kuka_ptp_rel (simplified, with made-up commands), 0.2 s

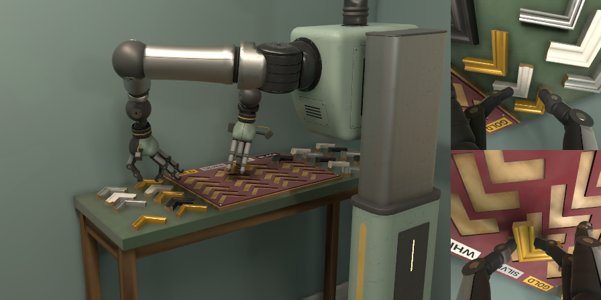R joints 92 11 -108 90 -65 -1 35, 530 22 58, 8 11 -99, -70 72 3, 24, tips 0 -23 144, 23 84 143, 0 19 146, -23 84 143. L joints 98 55 -118 91 -58 7 -5, 573 348 59, 11 -14 -98, 66 75 -3, 38, tips 0 29 145, 23 -103 129, 0 -27 146, -23 -103 129. Torso joints 734. Base. Camera -981 1088 636, 80 -53 -28, -56 -83 -1

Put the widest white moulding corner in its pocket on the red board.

R: PTP_REL {A1 -0.36, A2 -7.95, A3 -0.29, A4 -10.08, A5 -0.07, A6 3.31, A7 -1.21}
R: GRIP(8.8)
L: PTP_REL {A1 0.43, A2 2.60, A3 -0.81, A4 -3.31, A5 -0.55, A6 1.53, A7 -5.20}
